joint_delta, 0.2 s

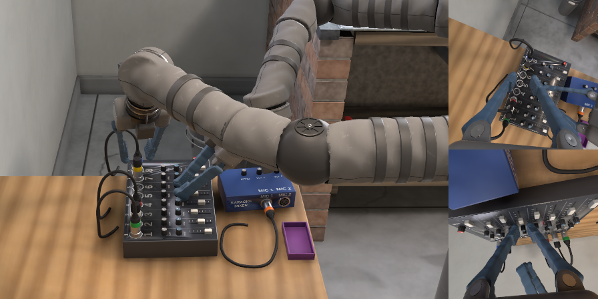R joints 84 22 -106 100 -162 76 -116, 630 -11 883, 64 12 -76, -19 98 0, 17. L joints 84 11 -82 52 -110 81 -53, 722 -6 964, 18 -40 -90, -92 -38 -1, 33. Camera 457 1151 1727, 7 -84 -54, -99 -10 4

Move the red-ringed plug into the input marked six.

R492497498491499495502501 L519588503576518535474500
